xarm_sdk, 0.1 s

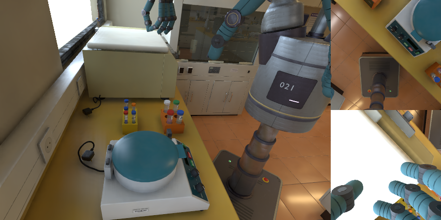R 207 -732 429, 0 0 -100, 0 100 0, 47, tips 0 -58 232, 37 39 234, 0 18 234, -37 -12 221. L 647 -84 495, 0 0 -100, 0 -100 0, 202, tips 0 120 232, 37 -117 234, 0 -117 234, -37 -117 234. Camera 1093 -41 596, -71 -46 -53, -59 80 9
right.set_servo_cartesian([207.4, -731.7, 429.4, -180.0, -0.1, 180.0])
right.set_gripper_position(198)
right.move_thumb(0.0, -57.7, 232.2)
right.move_index(36.8, 38.8, 234.5)
right.move_middle(0.0, 17.5, 234.5)
right.move_ring(-36.8, -11.9, 221.4)
left.set_servo_cartesian([647.4, -83.9, 495.4, -179.9, 0.1, 0.0])
left.set_gripper_position(850)
left.move_thumb(0.0, 119.6, 231.8)
left.move_index(36.8, -116.9, 234.5)
left.move_middle(0.0, -116.9, 234.5)
left.move_ring(-36.8, -116.9, 234.5)

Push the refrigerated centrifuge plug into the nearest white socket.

right.set_servo_cartesian([208.0, -731.5, 428.6, -180.1, -0.1, 180.0])
right.set_gripper_position(197)
right.move_thumb(0.0, -57.2, 232.2)
right.move_index(36.9, 39.0, 234.8)
right.move_middle(0.0, 17.7, 234.8)
right.move_ring(-36.9, -18.7, 214.4)
left.set_servo_cartesian([647.5, -84.3, 495.3, -179.9, 0.1, 0.0])
